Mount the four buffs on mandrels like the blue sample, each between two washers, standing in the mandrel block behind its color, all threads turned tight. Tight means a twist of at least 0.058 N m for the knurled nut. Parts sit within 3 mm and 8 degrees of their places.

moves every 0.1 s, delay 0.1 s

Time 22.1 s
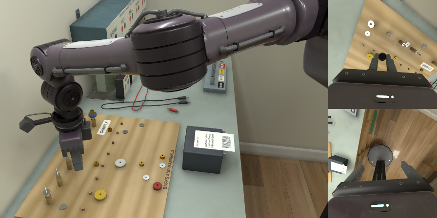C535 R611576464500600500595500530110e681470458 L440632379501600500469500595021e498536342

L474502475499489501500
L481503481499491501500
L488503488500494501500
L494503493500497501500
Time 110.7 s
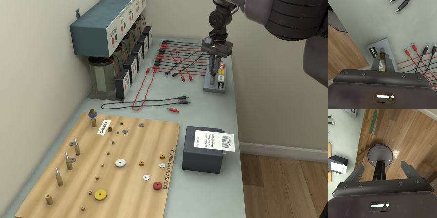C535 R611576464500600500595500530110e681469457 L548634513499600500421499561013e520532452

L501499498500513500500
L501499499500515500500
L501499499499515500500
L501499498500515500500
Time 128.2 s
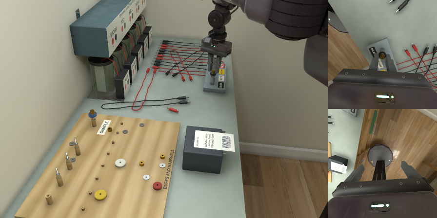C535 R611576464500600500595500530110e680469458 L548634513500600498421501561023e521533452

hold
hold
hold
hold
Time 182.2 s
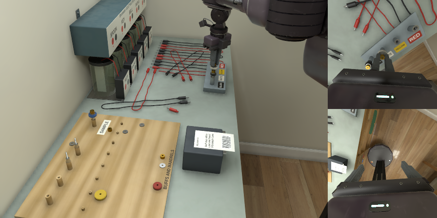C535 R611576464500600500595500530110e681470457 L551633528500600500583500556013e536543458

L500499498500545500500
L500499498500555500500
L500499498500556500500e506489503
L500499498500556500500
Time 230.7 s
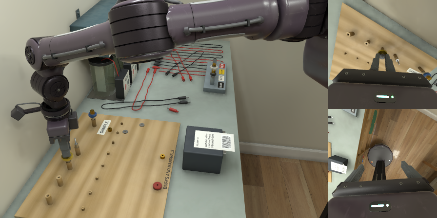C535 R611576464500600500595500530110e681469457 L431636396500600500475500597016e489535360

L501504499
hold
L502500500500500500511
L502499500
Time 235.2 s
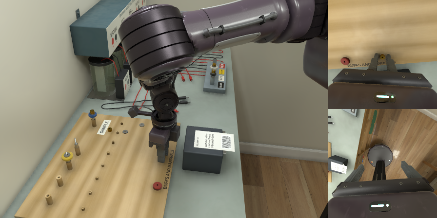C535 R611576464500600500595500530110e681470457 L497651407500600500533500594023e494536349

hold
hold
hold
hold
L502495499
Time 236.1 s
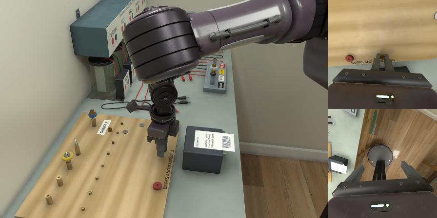C535 R611576464500600500595500530110e681470457 L495645407500600500531500595012e496535345

L459477492500489500500
L449482491500487500500
L445486491500486500500
L443489490500486500500e494502508
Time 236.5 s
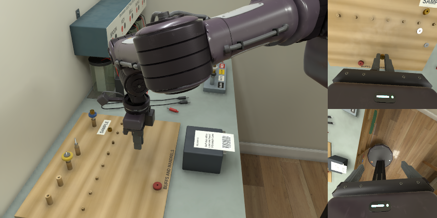C535 R611576464500600500595500530110e681470457 L476636404500600500514499599012e500536340

L444491490500486501500e490502513
L445492491500486501500e488501518
L447494490499487501500e487500522
L452497492500488501500
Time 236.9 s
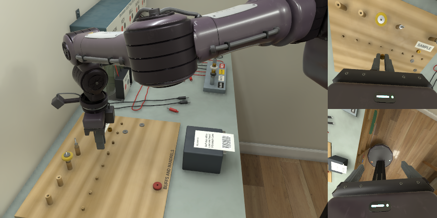C535 R611576464500600500595500530110e681470457 L451632399501600501492500600012e496536345

L460499493500490501500
L468501493499492501500
L476502495500494501500
L486502497500496501500
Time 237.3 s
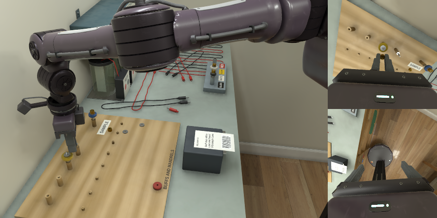C535 R611576464500600500595500530110e681470457 L434633396500600500478500598012e491536355

L494503497500498500500
L498502498500499500500
hold
hold
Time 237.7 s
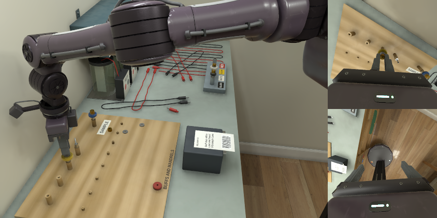C535 R611576464500600500595500530110e681470457 L430634396500600500475500597012e489536359

hold
L502500500
hold
L502501499
L501502499
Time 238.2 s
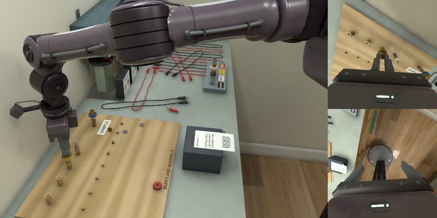C535 R611576464500600500595500530110e681470457 L431634396500600500475500597012e489536360

L501502500
L501501500
L502501499
L502502499
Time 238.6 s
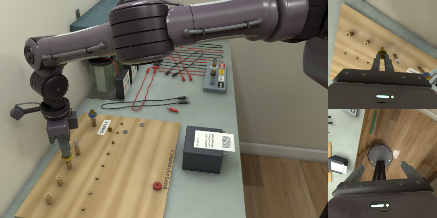C535 R611576464500600500595500530110e681470457 L430636396500600500475500597012e489536360

hold
L501500499
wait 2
L502501500
L502503500500504500500
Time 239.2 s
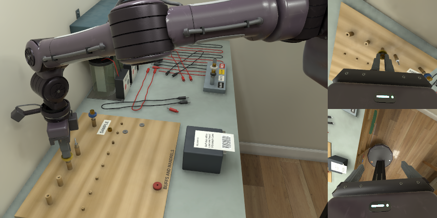C535 R611576464500600500595500530110e681470457 L430637396500600500475500597012e488536360

L501503499500525500500
L501503499500547500500
L501503499500556500500
L501503499500558500500
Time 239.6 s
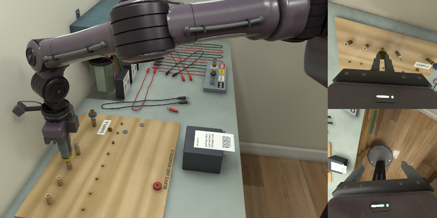C535 R611576464500600500595500530110e681470457 L431637396500600500511500599012e488536361

L501503499500559500500
L501503499500559500500
L501503499500559500500
L501503500500559500500
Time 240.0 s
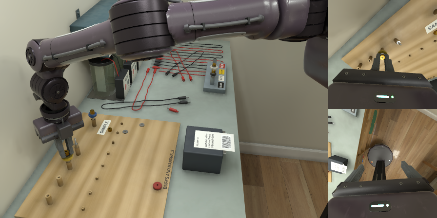C535 R611576464500600500595500530110e681470457 L430637395500600500589500545012e488535361

L501503500500559500500
L501503500500559500500e499503503
L501503500500559500500
L502503500500555500500
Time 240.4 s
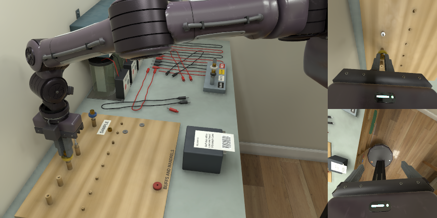C535 R611576464500600500595500530110e681470457 L430637395500600500595500469012e488535362

L502503500500534500500
L502503500500512500500
hold
hold
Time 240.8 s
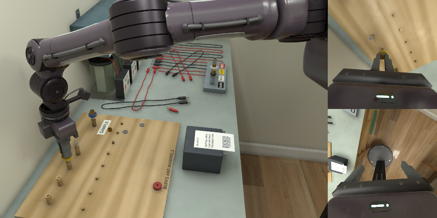C535 R611576464500600500595500530110e681470457 L430637395500600500567500426012e488535362

L502498500
L502493499
L502486499
L502481499
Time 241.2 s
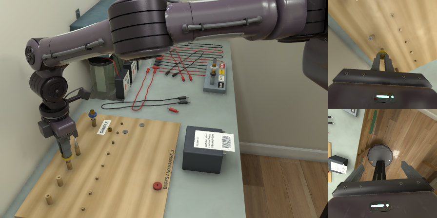C535 R611576464500600500595500530110e681470457 L430636395500600500566500425012e488534361

L502479499
L503479501
L509476508500497500500
L517475518500494500500
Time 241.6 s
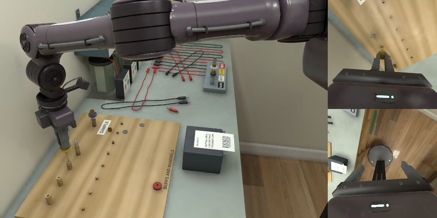C535 R611576464500600500595500530110e682470457 L430627396500600500567500425012e489533358

L529483531500491500500
L538492540500490500500
L542497544500490500500
L542499545500490499500
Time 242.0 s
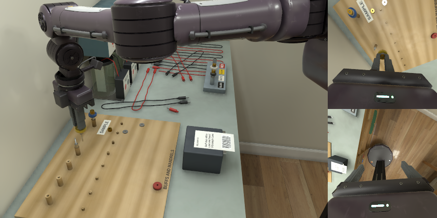C535 R611576464500600500595500530110e681470457 L441620409500600500575500434012e490532357

L541499545501489499500
L541499545501489500500
L542499545500490500500
L542499545500490499500
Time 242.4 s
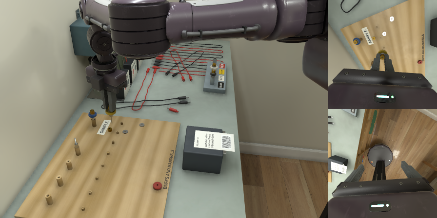C535 R611576464500600500595500530110e681470457 L459620429500600500585500447012e487534363

L542499545500489499500
L542499544500489500500
L542499545500489500500e496505542
L542499545500489500500e499503546
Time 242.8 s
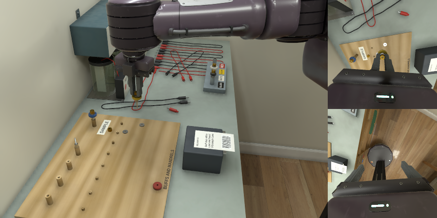C535 R611576464500600500595500530110e681470457 L477620450500600500592500461012e484538379

L541497545501490500500e501499548
L542497544500490500500e505495552
L542494544500489500500e509488553
L542494544500489500500e514482553
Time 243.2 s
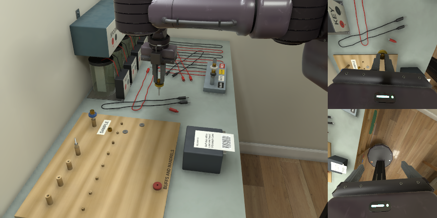C535 R611576464500600500595500530110e682471456 L495620470500600500597500477012e485537400

L542495545501489500500e520478553
L541495544501490500500e526475552
L540494543500490500500e533475552
L539495542500490500500e536484548
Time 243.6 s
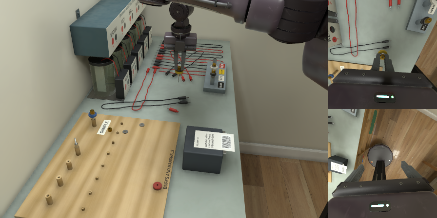C535 R611576464500600500595500530110e681470457 L513618491500600500600500493012e493528423

L535498537501491500500
L530501532501493500500
L524503525500494500500
L519505518500495500500
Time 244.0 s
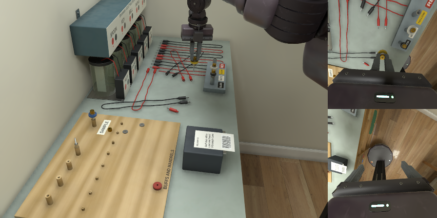C535 R611576464500600500595500530110e681470457 L528617508500600500600500507012e507524441

L512505510501497500500
L506505504
L502502501
L500500499
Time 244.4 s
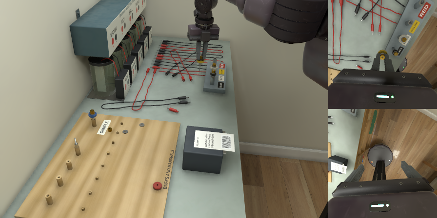C535 R611576464500600500595500530110e681470457 L534620514500600500599500512012e513527447

L500500498500499500500
hold
L500499499
B501499500
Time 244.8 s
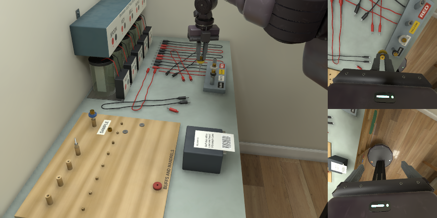C535 R611576464500600500595500530110e681470457 L534620514500600500599500513012e513527447

B506495502
B516487506
B528479509
B536473511
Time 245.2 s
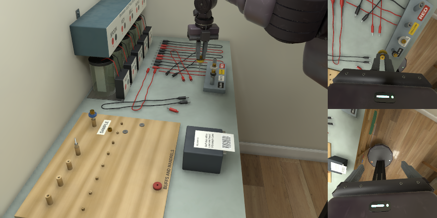C535 R612575466501600501595499531110e682470461 L534620516500600501599500513012e515527450

B538471512
B536472512
B529477510
B520485507
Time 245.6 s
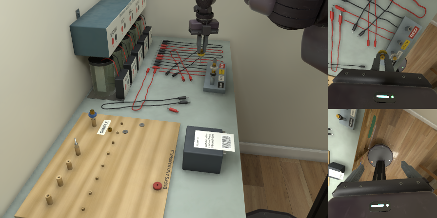C535 R616576489500600499594500534110e686470482 L537621535500600499599500517012e519528465

B508494503
hold
hold
hold
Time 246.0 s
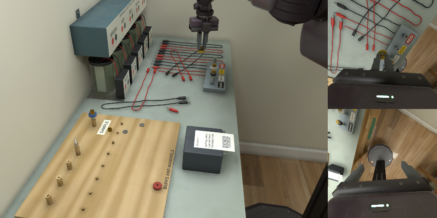C535 R617576492500600500593500536110e687470489 L537620538500600500598500518012e520527469

hold
hold
hold
hold
